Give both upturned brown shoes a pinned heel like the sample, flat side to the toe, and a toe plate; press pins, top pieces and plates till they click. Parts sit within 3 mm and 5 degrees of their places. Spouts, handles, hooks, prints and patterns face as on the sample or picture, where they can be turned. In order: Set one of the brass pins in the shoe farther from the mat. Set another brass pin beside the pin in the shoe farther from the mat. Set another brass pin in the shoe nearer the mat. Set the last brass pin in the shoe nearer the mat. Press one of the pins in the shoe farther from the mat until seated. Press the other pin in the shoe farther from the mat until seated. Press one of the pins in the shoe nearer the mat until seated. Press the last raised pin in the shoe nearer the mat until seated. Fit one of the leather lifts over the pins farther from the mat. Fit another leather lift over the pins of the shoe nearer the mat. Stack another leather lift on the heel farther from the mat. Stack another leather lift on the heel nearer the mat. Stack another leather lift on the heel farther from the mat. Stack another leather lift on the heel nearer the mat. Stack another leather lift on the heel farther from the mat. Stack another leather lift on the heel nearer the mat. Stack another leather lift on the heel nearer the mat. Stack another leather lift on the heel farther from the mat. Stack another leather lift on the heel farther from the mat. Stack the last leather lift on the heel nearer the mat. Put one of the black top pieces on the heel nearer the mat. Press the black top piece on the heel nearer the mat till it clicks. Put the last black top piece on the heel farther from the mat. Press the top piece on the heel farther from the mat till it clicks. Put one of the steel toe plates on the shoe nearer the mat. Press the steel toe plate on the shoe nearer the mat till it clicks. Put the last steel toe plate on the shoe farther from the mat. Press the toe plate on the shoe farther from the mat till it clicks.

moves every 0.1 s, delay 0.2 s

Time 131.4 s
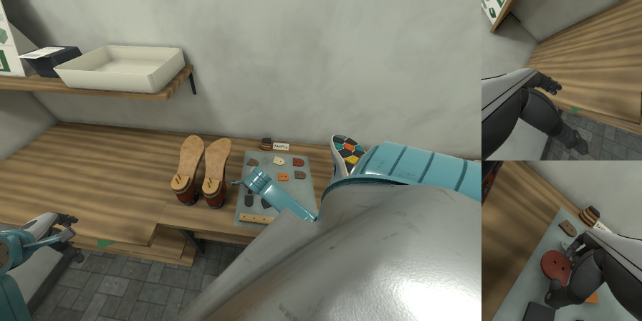C549 R516654346492600502525500597028t516517607i516577608m506544567e568611271 L397610278500600500567500426096t515512623i521394624m504394625e430606205 E458549

hold
Rm500501498
hold
R500498500
R500487500500498500500e505499506
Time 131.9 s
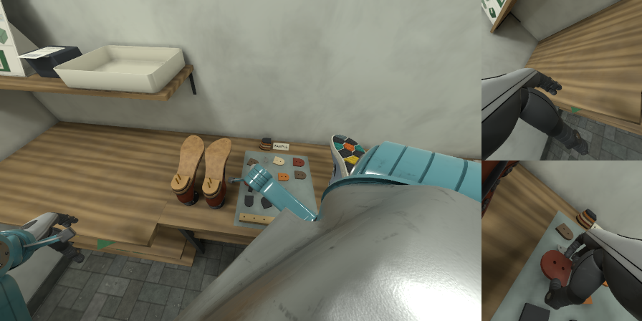C549 R516651346492600502525500597028t516517607i516577608m506544563e568611271 L397610278500600500567500426096t515512623i521394624m504394625e430606205 E458549

R500474501500494500500
R500467501500486500500
R500463501499477500500
R500457500499469500500
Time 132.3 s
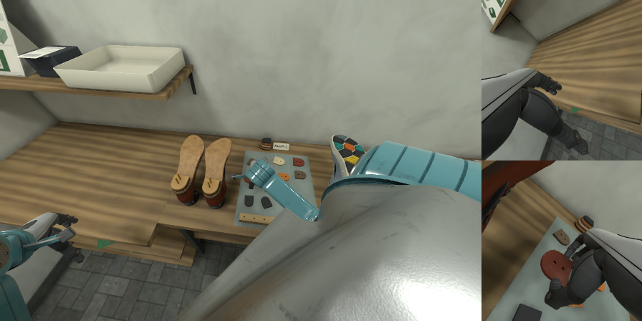C549 R516643347492600502519500598029t516517607i516577608m506545563e570610274 L397610278500600500567500426096t515512623i521394624m504394625e430606205 E458549

R498451500499464500500e535476537
R492449499499462500500
R485451498499461500500
R473458496498460500500
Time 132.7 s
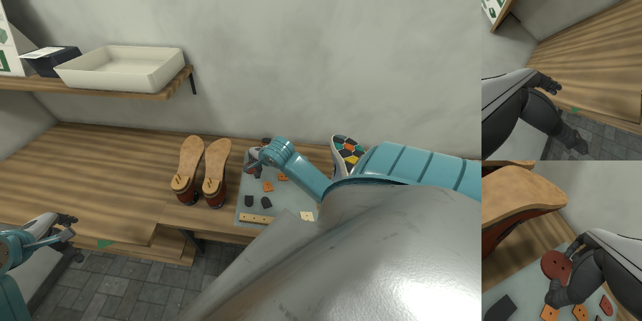C549 R516624346493600497472501596029t516517607i516577608m506545563e582604285 L397610278500600500567500426096t515512623i521394624m504394625e430606205 E458549

R462467494498461500500
R454479492498461500500
R450489491499462500500
R453496492499465500500e461496529
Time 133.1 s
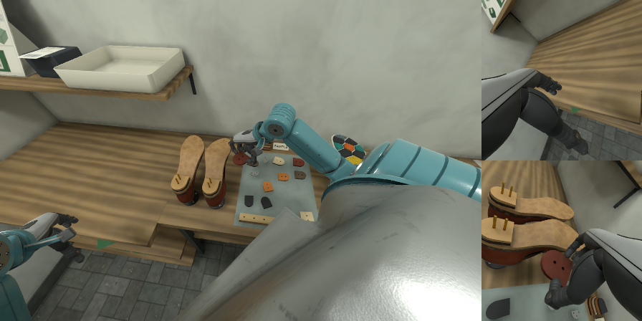C549 R503607344497600492423503564029t516517607i516577608m506545563e584594306 L397610278500600500567500426096t515512623i521394624m504394625e430606205 E458549

R456499493499471500500
R455500492499479501500
R452500491500488501500
R446500489500495501500
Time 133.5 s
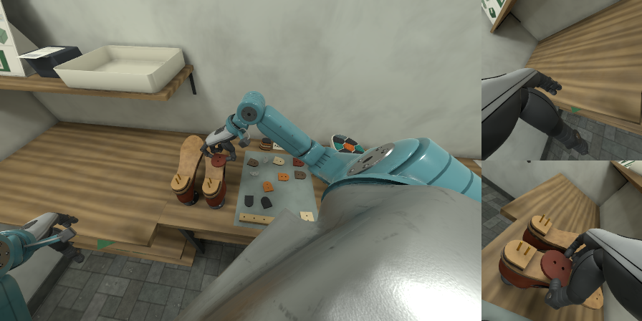C549 R481606340502600491402504518029t516517607i516577608m506545563e563590322 L397610278500600500567500426096t515512623i521394624m504394625e430606205 E458549

R442500488
R445501489
R452501491
R463502493
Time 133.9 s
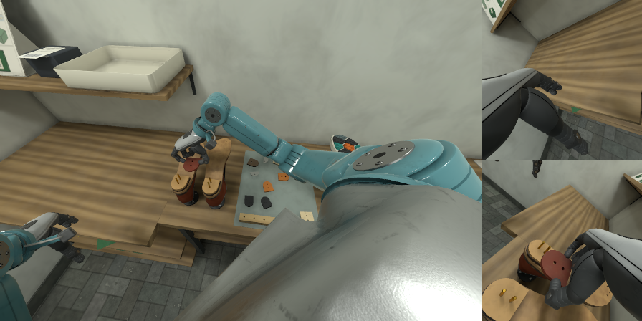C549 R460606336503600490401504513029t516517607i516577608m506545563e547591324 L397610278500600500567500426096t515512623i521394624m504394625e431606205 E458549

R473503495500500500500
R486502497
hold
hold
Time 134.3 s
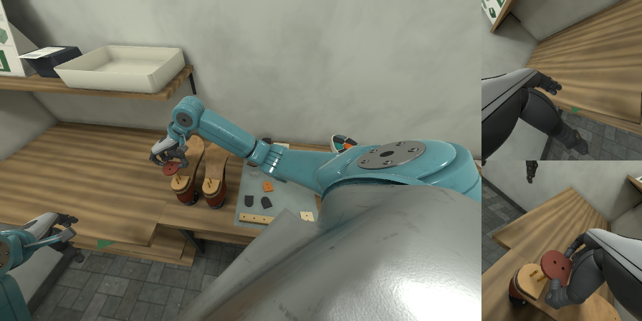C549 R445607333503599490401504513029t516517607i516577608m506545563e532589322 L397610278500600500567500426096t515512623i521394624m504394625e431606205 E458549

hold
R507505496500500501500
R512509491
R512511491500499500500
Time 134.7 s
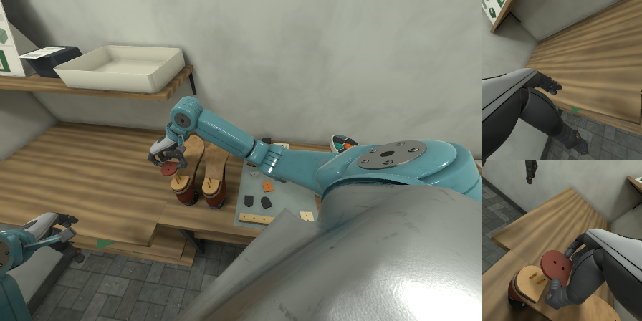C549 R445607333503600490401504513029t516517607i516577608m506545563e531589322 L397610278500600500567500426096t515512623i521394624m504394625e431606205 E458549

R508511494
R504508497
hold
hold
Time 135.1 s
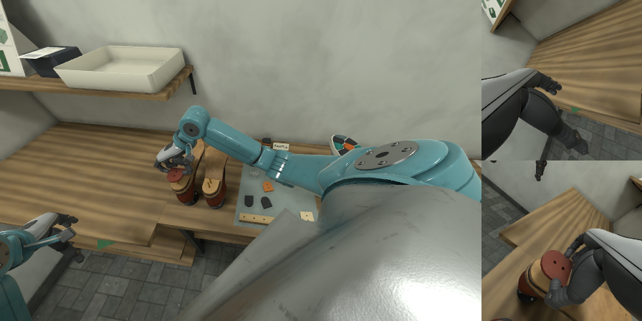C549 R450612329502600491401504512029t516517607i516577608m506545563e536593320 L397610278500600500567500426096t515512623i521394624m504394625e431606205 E458549

hold
R500501500
R499503500
R500504500
R500504500
R500504500
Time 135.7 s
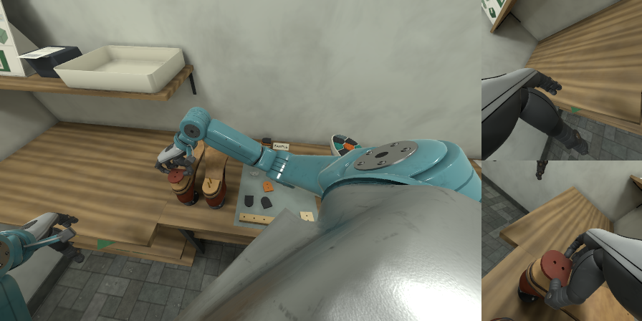C549 R450613329503600490401504512029t516517607i516577608m506545563e537593320 L397610278500600500567500426096t515512623i521394624m504394625e430606205 E458549

R500504500
R500505500
R500505500
R500505500500501500500
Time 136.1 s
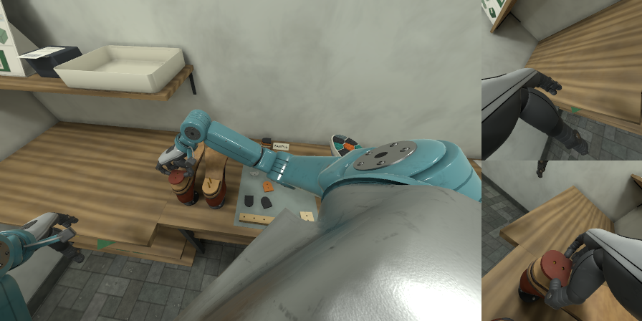C549 R450614329503600490401504512029t516517607i516577608m506545563e537594319 L397610278500600500567500426096t515512623i521394624m504394625e430606205 E458549

R500505500
R500506500
R500506500
R500505500
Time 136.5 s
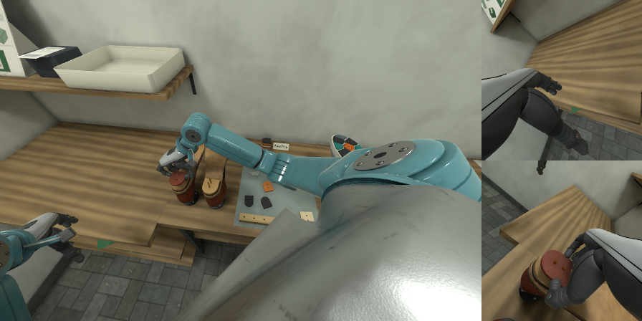C549 R450616329502600490401504513029t516517607i516577608m506545563e538594319 L397610278500600500567500426096t515512623i521394624m504394625e430606205 E458549

R500505500
R500505500
R500505500
R500504500
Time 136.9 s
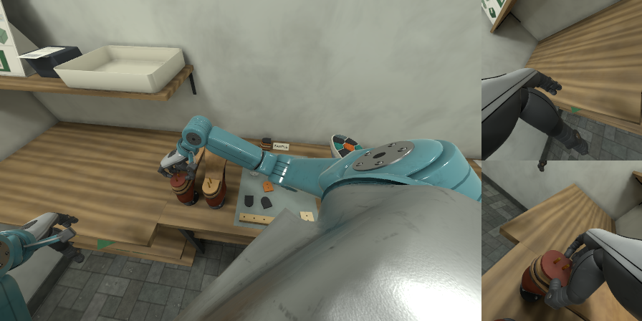C549 R450619329503599490401504513029t516517607i516577608m506545563e538595318 L397610278500600500567500426096t515512623i521394624m504394625e430606205 E458549

hold
hold
hold
Rt500506498i501494499
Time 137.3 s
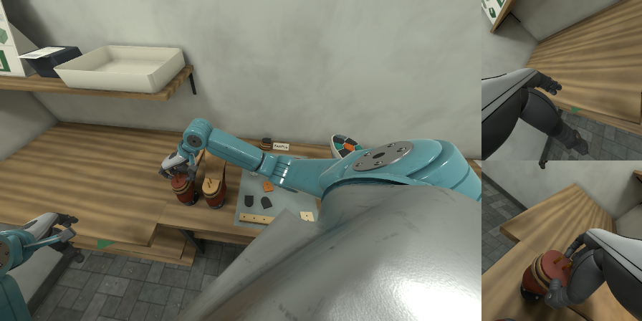C549 R450620329502600490401504513029t516517607i516577608m506545563e539595318 L397610278500600500567500426096t515512623i521394624m504394625e430606205 E458549

Rt501500500i500499500
Rt500499500i500501500
Rt500498501i500501501
Rt499497502i499502503
Rt499496503i499503504
